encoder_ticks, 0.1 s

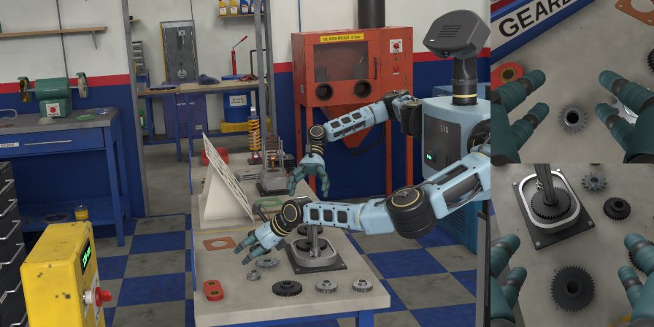R joints 85 109 -102 110 138 -56 6, 384 -380 948, 38 67 -64, 87 -49 0, 96, tips 19 -56 131, 19 56 131, -19 56 131, -19 -56 131. L joints 64 10 -80 64 -124 35 -79, 636 -98 879, 52 -56 -64, -73 -68 0, 49, tips 19 32 131, 19 -33 131, -19 -32 131, -19 32 131. Torso joints 690. Base. Camera 890 1454 1517, -16 -96 -24, -98 18 -7
3018,3289,884,3299,3621,1410,2122,96,19,-56,131,19,56,131,-19,56,131,-19,-56,131,2782,2157,1143,2777,641,2441,1154,49,19,32,131,19,-33,131,-19,-32,131,-19,32,131,690,0,0,2048

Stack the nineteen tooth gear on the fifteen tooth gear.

3018,3289,884,3299,3621,1410,2122,97,19,-57,131,19,57,131,-19,56,131,-19,-57,131,2769,2156,1137,2770,634,2427,1153,48,19,32,131,19,-32,131,-19,-32,131,-19,32,131,690,0,0,2048
